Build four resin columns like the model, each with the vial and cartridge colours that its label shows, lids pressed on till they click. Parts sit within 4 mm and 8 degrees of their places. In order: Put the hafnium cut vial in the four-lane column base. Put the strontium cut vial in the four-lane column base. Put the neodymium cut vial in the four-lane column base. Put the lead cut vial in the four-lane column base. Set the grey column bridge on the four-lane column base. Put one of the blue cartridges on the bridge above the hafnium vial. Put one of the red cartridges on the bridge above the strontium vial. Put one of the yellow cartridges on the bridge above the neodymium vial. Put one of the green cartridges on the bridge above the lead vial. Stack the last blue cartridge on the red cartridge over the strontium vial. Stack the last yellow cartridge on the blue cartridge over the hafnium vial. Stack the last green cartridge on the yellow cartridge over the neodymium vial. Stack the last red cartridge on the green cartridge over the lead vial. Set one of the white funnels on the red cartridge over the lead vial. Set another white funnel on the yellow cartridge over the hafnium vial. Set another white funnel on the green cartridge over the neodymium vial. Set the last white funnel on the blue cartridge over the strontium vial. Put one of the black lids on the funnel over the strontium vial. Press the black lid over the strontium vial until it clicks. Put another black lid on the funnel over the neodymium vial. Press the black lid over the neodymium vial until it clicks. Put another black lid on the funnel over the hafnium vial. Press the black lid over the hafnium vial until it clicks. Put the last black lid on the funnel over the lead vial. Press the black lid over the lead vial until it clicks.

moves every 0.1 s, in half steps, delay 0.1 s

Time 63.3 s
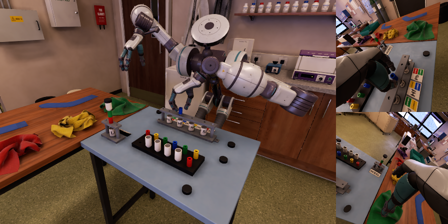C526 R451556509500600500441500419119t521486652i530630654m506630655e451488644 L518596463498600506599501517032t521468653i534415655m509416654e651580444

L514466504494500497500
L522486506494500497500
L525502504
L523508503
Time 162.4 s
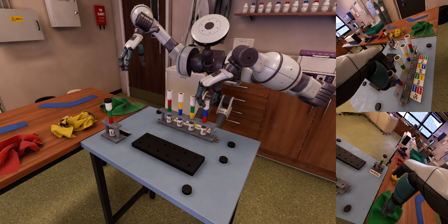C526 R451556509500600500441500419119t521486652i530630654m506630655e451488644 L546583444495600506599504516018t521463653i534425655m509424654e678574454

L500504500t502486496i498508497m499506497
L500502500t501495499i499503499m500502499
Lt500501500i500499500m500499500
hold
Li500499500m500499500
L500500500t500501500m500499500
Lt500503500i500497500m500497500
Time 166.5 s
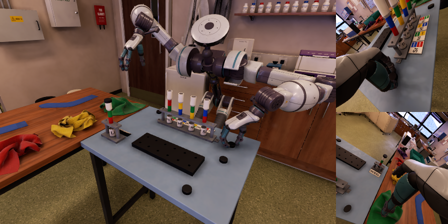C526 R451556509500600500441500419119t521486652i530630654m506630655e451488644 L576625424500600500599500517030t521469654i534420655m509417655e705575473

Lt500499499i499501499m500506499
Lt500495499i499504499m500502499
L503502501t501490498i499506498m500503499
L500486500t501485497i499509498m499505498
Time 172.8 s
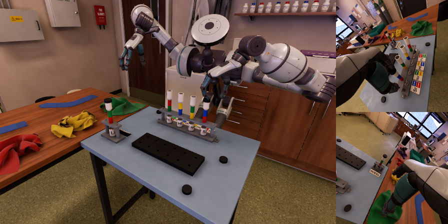C526 R452555510500600500441500419119t521486652i530630654m506630655e451488644 L554574446496600500598504517051t521479653i533407654m509408653e684570457

L501534495
Lm500495503
hold
L500532496
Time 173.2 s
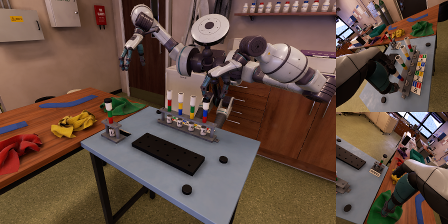C526 R451555509500600500441500419119t521486652i530630654m506630655e451488644 L554574446495600500598505517052t521479653i534406655m510407654e684570458

L498518497
L499500494m499496503
L499482491
L499470487i499500500
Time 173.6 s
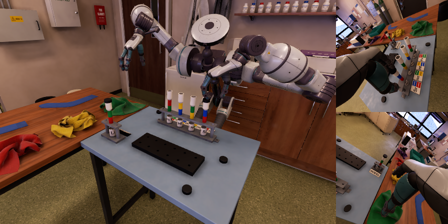C526 R451556509500600500441500419119t521486652i530630654m506630655e451488644 L555573445497600500598503517054t521479653i534405656m509405655e683570457

L502478464i499501499m500501499
L507500436m500503498
L509524419
L509538412499500498500
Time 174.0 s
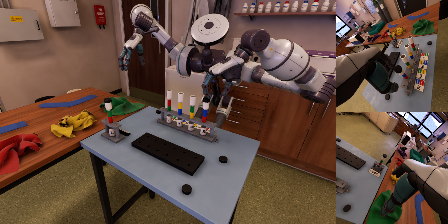C526 R451555509500600500441500419119t521486652i530630654m506630655e451488644 L556570435499600501599501517053t521479653i533406655m509405655e679571455

L509548414
L507552420e500512500
L508560426e506512503
L509566431
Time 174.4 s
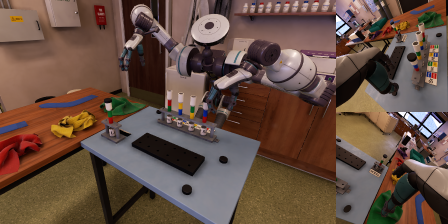C526 R451556509500600500441500419119t521486652i530630654m506630655e451488644 L557580419500600501599500517053t521479653i533406655m509405655e679573454

L508574438
L507580443
L505584453
L504586463
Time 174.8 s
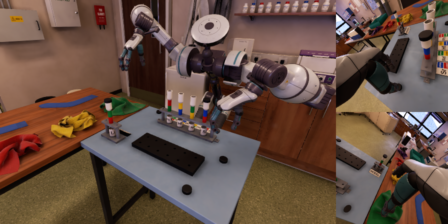C526 R451556509500600500441500419119t521486652i530630654m506630655e451488644 L559595405500600501599500517053t521479653i533406655m509405655e679578455

L503580473e508518507
L502574483498500501500e508514507
L501562490e508514507
L500550496
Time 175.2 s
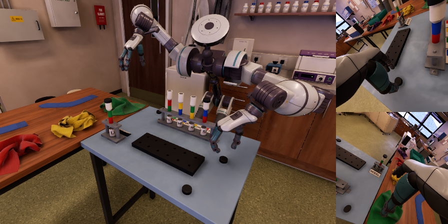C526 R451556509500600500441500419119t521486652i530630654m506630655e451488644 L560613398500600501599500517053t521479653i533406655m509405655e680582456

L500528500
hold
hold
L500500500
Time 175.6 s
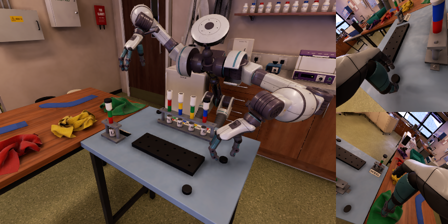C526 R451556509500600500441500419119t521486652i530630654m506630655e451488644 L560620398500600500599500517053t521479653i533406655m509405655e681584456

hold
hold
hold
L500516500t500497500i500504500m500504500
L502532499t500495500i500505500m500506500
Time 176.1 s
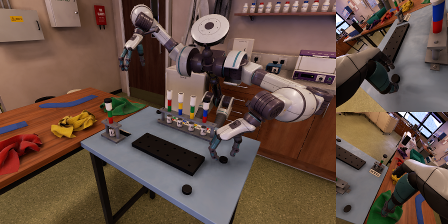C526 R451556509500600500441500419119t521486652i530630654m506630655e451488644 L560620397500600500599500517053t521479653i533406655m509405655e681584456

L502530499i500505500m500506500
L499516498t500496500i500505500m500506500
L500506500t500496500i500505500m500506500
Lt500496500i500505500m500506500
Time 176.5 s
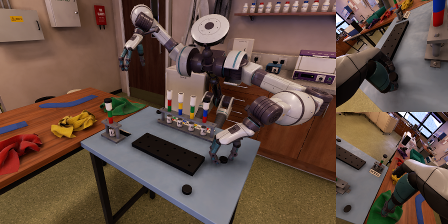C526 R451556509500600500441500419119t521486652i530630654m506630655e451488644 L560625397500600500599500517041t521474653i533413655m509413655e681586457

L500504500t500495500i500505500m500506500
Lt500495500i500505500m500506500
Lt500494500i500505500m500506500
Lt500494500i500505500m500506500
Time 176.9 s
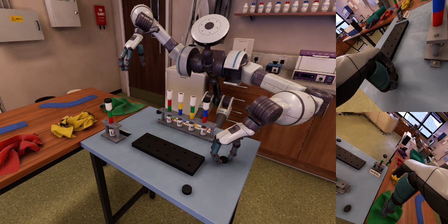C526 R451556509500600500441500419119t521486652i530630654m506630655e451488644 L560625397500600500599500517030t521470654i533419655m509421655e681586457

Lt500499500i500505500m500501500
Lt500494499i500501500m500502499
L500502500t501489498i500503499m500504498
L500488500t501484496i499505498m500506497
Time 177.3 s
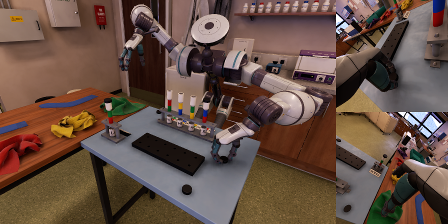C526 R451556509500600500441500419119t521486652i530630654m506630655e451488644 L560625397500600500599500517027t521470654i534422655m509423655e681586457

L499470503i499506498m500507497
L495448507t501484496i499508498m500508497
L492432514t501485497m500509497
L488420523e493472492
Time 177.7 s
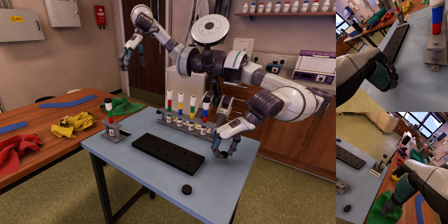C526 R451556509500600500441500419119t521486652i530630654m506630655e451488644 L559617398500600500599500517025t521468653i534422655m509423655e681584456

L484414532
L480412541
L473416550
L471420554
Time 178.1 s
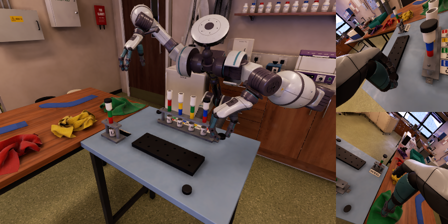C526 R451556509500600500441500419119t521486652i530630654m506630655e451488644 L555598406500600500599500517025t521469654i534422655m509423655e679579454

L469424559
L468430565e477476488
L465434568e474474487
L462438570e468478484
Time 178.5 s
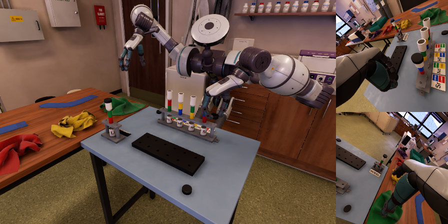C526 R451556509500600500441500419119t521486652i530630654m506630655e451488644 L549582420500600500599500517025t521469654i534422655m509423655e674575452

L461444573e462480482
L462446575e461480483
L461450577e459476484
L461458577e457472485
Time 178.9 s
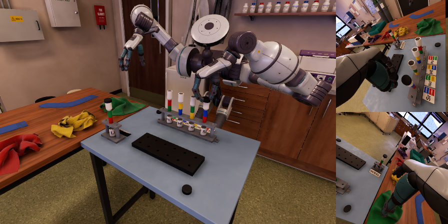C526 R451556509500600500441500419119t521486652i530630654m506630655e451488644 L540570436500600500599500517025t521469654i534422655m509423655e666570448

L461464573
L467476563
L475492549
L485502527t502484496m499508497
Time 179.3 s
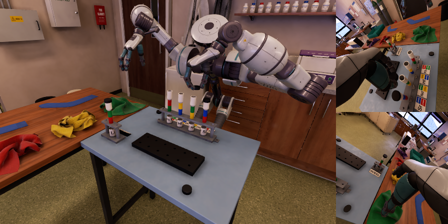C526 R451556509500600500441500419119t521486652i530630654m506630655e451488644 L532563451500600500599500517025t521469654i534422655m509423655e657565445

L494506510
L499506503
hold
L500500500502500499500
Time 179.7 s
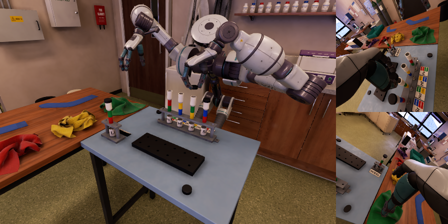C526 R451556509500600500441500419119t521486652i530630654m506630655e451488644 L531564453500600500599500517025t522468653i534422655m509423655e655565445

hold
hold
hold
L500522500
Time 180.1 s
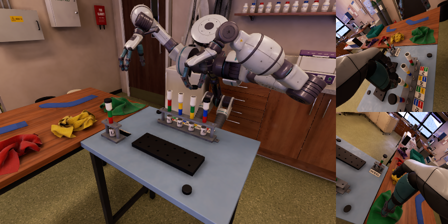C526 R451556509500600500441500419119t521486652i530630654m506630655e451488644 L531564454500600501599500517025t522468653i534422655m509423655e655565444

L500542500
L499544498
L499534498
L500526500
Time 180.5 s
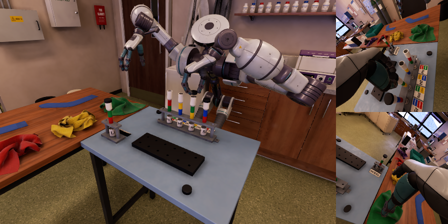C526 R451556509500600500441500419119t521486652i530630654m506630655e451488644 L531572453500600501599500517025t522468653i534422655m509423655e657569445

L503520501e509502504
L500516500
L500512500
L500508500
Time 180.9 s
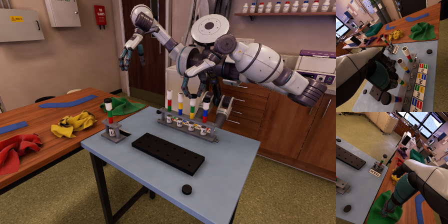C526 R451556509500600500441500419119t521486652i530630654m506630655e451488644 L531576453500600501599500517025t522468653i534422655m509423655e659570446

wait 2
L500500500t501492499i499504499m500504499
Lt500499500i500501500m500501500
L500500500t500501500i500499500m500499500
hold
L500500500t500500499i500499500m500499500
Lt500501500i500498500m500499500
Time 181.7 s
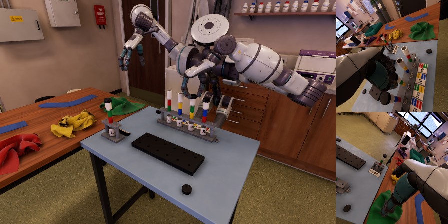C526 R451556509500600500441500419119t521486652i530630654m506630655e451488644 L531576453500600501599500517029t521471654i534421655m509422655e659570446

Lt500504500i500494500m500494500
L500498500t500507500i500490500m500488499
L500490500t500508499i500489499m500487499
L500480500t500507500i499491500m500490500
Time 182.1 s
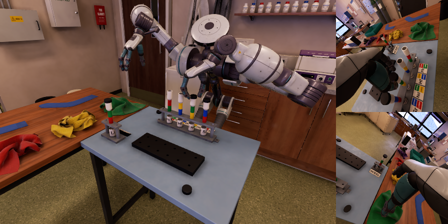C526 R451556509500600500441500419119t521486652i530630654m506630655e451488644 L531576453500600501599500517039t521474654i534415655m509415655e659570446

L503474501t500503500m500495500
L510474501t500500501i500498500
L524482505t500498500
L536492507
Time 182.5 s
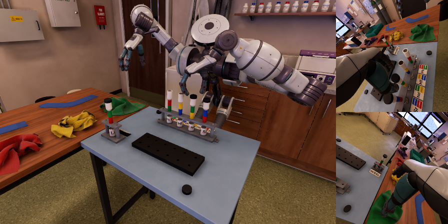C526 R451556509500600500441500419119t521486652i530630654m506630655e451488644 L532571454500600501599500517054t521480653i534406655m509406654e658568445

L538500506
L533506506
L518514503
L507522500
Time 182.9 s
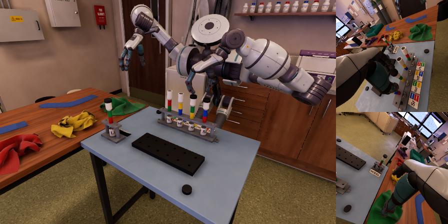C526 R451556509500600500441500419119t521486652i530630654m506630655e451488644 L539570455500600501599500517052t521478653i534406655m509406654e665569448

L500526500
L499524498e509504504
L501532497e512504505
L501538497
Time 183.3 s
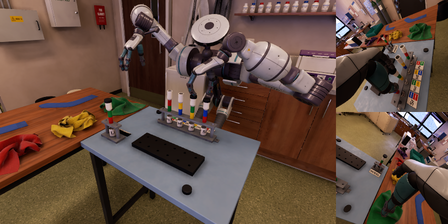C526 R451555509500600500441500419119t521486652i530630654m506630655e451488644 L540573455499600501599501517051t521478653i534407654m509407654e668570449

L500536496i500498501
Lm500498502
Li500497501m500497502
Lm501497503
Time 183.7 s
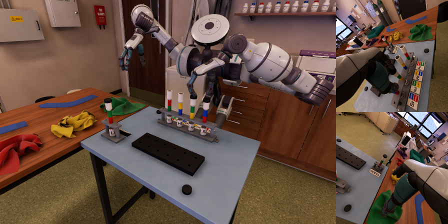C526 R451555509500600500441500419119t521486652i530630654m506630655e451488644 L540574455496600500599504517050t521478653i534408654m509407653e670570450

L500532496i500496502m501496503
L500516496
L498498497
L495478491
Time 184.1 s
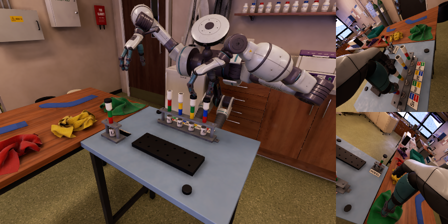C526 R452555509500600500441500419119t521486652i530630654m506630655e451488644 L540574455496600500599504517052t521478653i534406655m509405655e670570450

L493462483i499499500
L491464459i500501499m500501499
L486482435i500502499m499502499
L480508412m499502499e479504491
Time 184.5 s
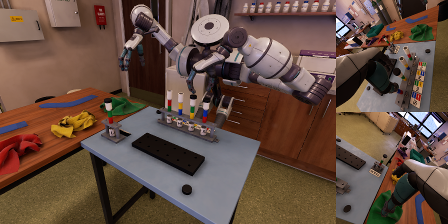C526 R451556509500600500441500419119t521486652i530630654m506630655e451488644 L539568451500600501599500517054t521478653i533404655m510404656e664568448

L477530403e480508493
L477540403e480516493
L478546405e480520493
L479552406e477524492
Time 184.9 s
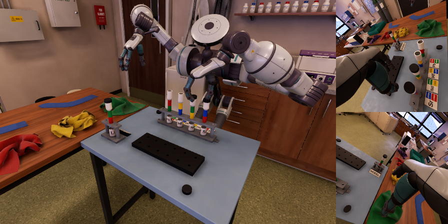C526 R451555509500600500441500419119t521486652i530630654m506630655e451488644 L534572431500600502599499517052t521478653i534406655m509406655e659570446

L478552409497500502500e475524493
L479556411e473520493
L479558411e470518492
L479560411
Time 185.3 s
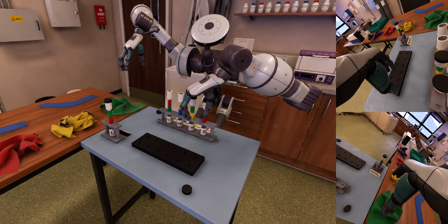C526 R451556509500600500441500419119t521486652i530630654m506630655e451488644 L530583411500600502599500516052t521478653i534406655m509406655e653574444

L479558411
L480560412
L478560413
L478562413e449512492
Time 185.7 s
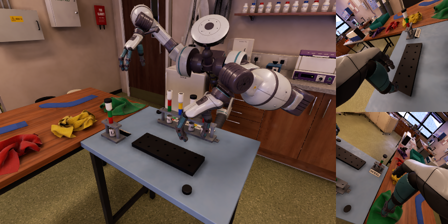C526 R451556509500600500441500419119t521486652i530630654m506630655e451488644 L525596391500600502599500516052t521478653i534406655m509406655e644579442

L480562412
L482560416
L480558421
L482550432
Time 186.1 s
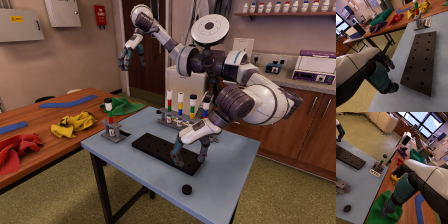C526 R451556509500600500441500419119t521486652i530630654m506630655e451488644 L521609373500600502599500516052t521478653i534406655m509406655e632582441

L487542445
L492530461
L495518475
L498508488
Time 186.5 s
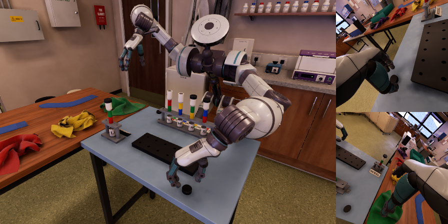C526 R451556509500600500441500419119t521486652i530630654m506630655e451488644 L518619360500600502599500516052t521478653i534406655m509406655e620584440

hold
hold
hold
hold
L500516500497500499500t500497500i500504500m500504500
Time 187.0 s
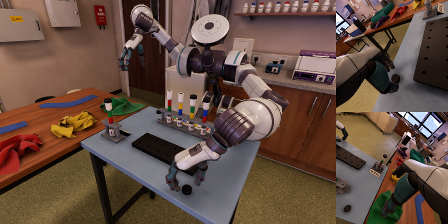C526 R451556509500600500441500419119t521486652i530630654m506630655e451488644 L518620359500600501599500517052t521478653i534406655m509406655e619584440

L499532498t500495500i500505500m500506500
L499530498i500505500m500506500
L499516498t500496500i500505500m500506500
L500508500t500496500i500505500m500506500
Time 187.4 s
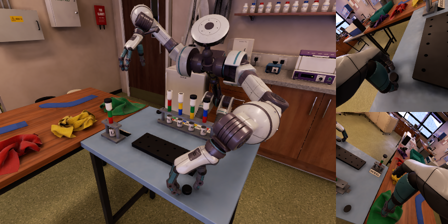C526 R451556509500600500441500419119t521486652i530630654m506630655e451488644 L518625358500600499599500517042t521474653i534411655m509412655e619587441

Lt500496500i500505500m500506500
Lt500496500i500506500m500506500
Lt500495500i500506500m500506500
Lt500495500i500506500m500506500
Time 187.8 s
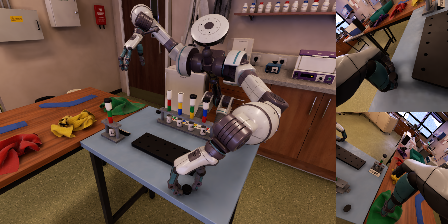C526 R451556509500600500441500419119t521486652i530630654m506630655e451488644 L518625359500600499599500517033t521471653i534416655m509419655e619587441

Lt500499500i500506500m500501500
Li500503499
L500504500t500493498m500504498
L500502500t501487497i499504498m500506497
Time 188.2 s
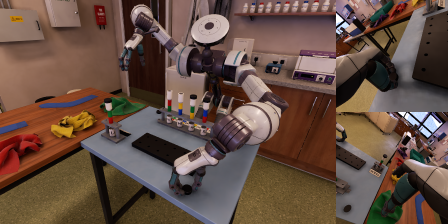C526 R451556509500600500441500419119t521486652i530630654m506630655e451488644 L518625358500600499599500517028t521470654i534421655m509421655e619587441

L499490503t501484496i499506498m500508497e506488499
L499476510
L500462528t501486497
L501456550
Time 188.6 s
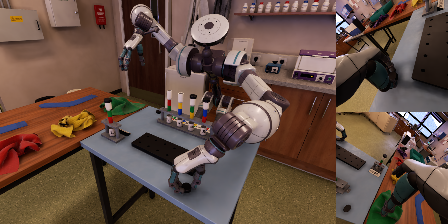C526 R451556509500600500441500419119t521486652i530630654m506630655e451488644 L517622360500600499599500517025t522468653i534421654m509423654e622585440

L500448569
L501444582
L500442588
L499444591e549484504
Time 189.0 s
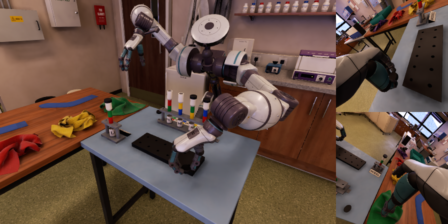C526 R451556509500600500441500419119t521486652i530630654m506630655e451488644 L518612373500600499599500517025t522468653i534421654m509423654e631584441

L499444591503500501500e540476502
L500442592
L500444592
L500446592
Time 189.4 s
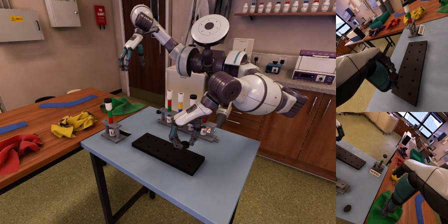C526 R451556509500600500441500419119t521486652i530630654m506630655e451488644 L517600393500600499599500517025t522468653i534421654m509423654e640580441

L498446593
L498444593
L500446592e507476500
L500446592e504470500
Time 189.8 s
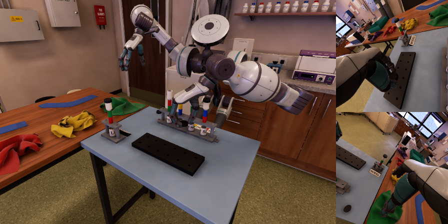C526 R451556509500600500441500419119t521486652i530630654m506630655e451488644 L517588414500600499599501517025t522468653i534421654m509423654e644577442

L498448593e497472499
L498448593e495474499
L498450593e495474499
L498450593
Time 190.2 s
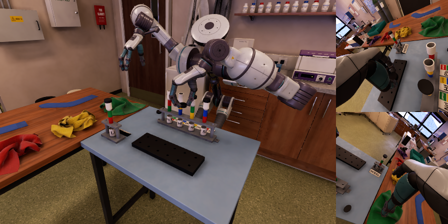C526 R451556509500600500441500419119t521486652i530630654m506630655e451488644 L517576434500600499599500517025t522468653i534421654m509423654e645571442

L498452593
L498458589
L499468574
L501480557
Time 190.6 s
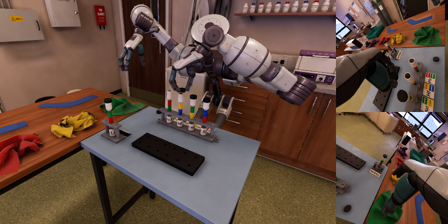C526 R451556509500600500441500419119t521486652i530630654m506630655e451488644 L517565456500600499599501517025t522468653i534421654m509423654e641564441

L500492537e493488500
L499500519e500494500
Le500500500
hold
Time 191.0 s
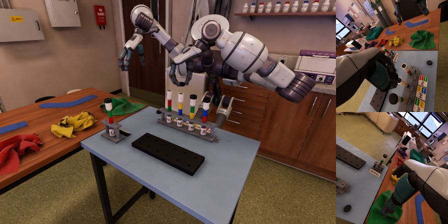C526 R451556509500600500441500419119t521486652i530630654m506630655e451488644 L517564463500600499599500517025t522468653i534421654m509423654e640563441

L499502498502500499500
hold
L500500500
hold
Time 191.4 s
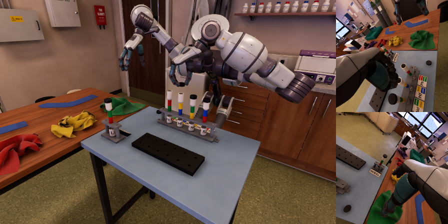C526 R451556509500600500441500419119t521486652i530630654m506630655e451488644 L517564463500600500599500517025t522468653i534421654m509423654e640563441

hold
L500522500
L501542497
L501544497
L502536499
